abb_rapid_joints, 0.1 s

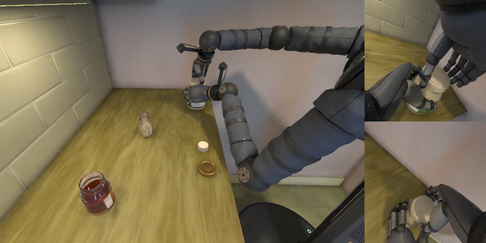R joints 87 -7 -88 61 50 -101 104, 622 58 134, 1 0 -100, 77 -64 1, 74, tips -2 3 122, 25 90 126, 8 93 125, -12 89 121, -28 88 109. L joints 19 13 -32 109 -13 -60 106, 617 61 84, 61 -62 -49, -72 -69 0, 82, tips 16 2 125, 22 -94 126, 4 -95 126, -12 -92 122, -28 -95 107. Torso joints 750. Camera 113 664 450, 58 -58 -57, -70 -71 1
T_ROB_R: MoveAbsJ [87.2,-6.7,-87.9,61.2,50.1,-100.9,103.5], vmax, fine, tool0;
T_ROB_R: g_MoveTo 73.6;
T_ROB_R: Set_thumb [-1.8,2.6,122.0];
T_ROB_R: Set_index [24.9,89.6,125.6];
T_ROB_R: Set_middle [7.6,92.8,125.3];
T_ROB_R: Set_ring [-11.6,89.4,121.5];
T_ROB_R: Set_little [-27.6,87.8,109.2];
T_ROB_L: MoveAbsJ [19.3,12.8,-31.8,108.9,-12.9,-60.2,105.8], vmax, fine, tool0;
T_ROB_L: g_MoveTo 81.6;
T_ROB_L: Set_thumb [15.7,1.9,124.7];
T_ROB_L: Set_index [21.7,-94.5,126.2];
T_ROB_L: Set_middle [4.4,-95.0,125.7];
T_ROB_L: Set_ring [-11.9,-92.4,121.6];
T_ROB_L: Set_little [-28.1,-95.0,106.7];
Set_torso [750.4];

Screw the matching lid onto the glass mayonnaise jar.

T_ROB_R: MoveAbsJ [87.3,-7.3,-87.6,60.2,50.5,-101.3,103.5], vmax, fine, tool0;
T_ROB_R: g_MoveTo 92.4;
T_ROB_R: Set_thumb [7.2,-10.4,123.0];
T_ROB_R: Set_index [22.9,101.5,125.6];
T_ROB_R: Set_middle [5.6,105.8,125.3];
T_ROB_R: Set_ring [-12.6,102.4,121.5];
T_ROB_R: Set_little [-27.6,96.8,106.3];
T_ROB_L: MoveAbsJ [19.1,12.2,-31.7,108.6,-14.1,-60.6,106.4], vmax, fine, tool0;
T_ROB_L: g_MoveTo 66.9;
T_ROB_L: Set_thumb [19.7,-43.1,120.7];
T_ROB_L: Set_index [19.4,-73.4,126.9];
T_ROB_L: Set_middle [4.0,-81.4,125.0];
T_ROB_L: Set_ring [-11.9,-87.4,122.6];
T_ROB_L: Set_little [-28.1,-94.8,106.8];
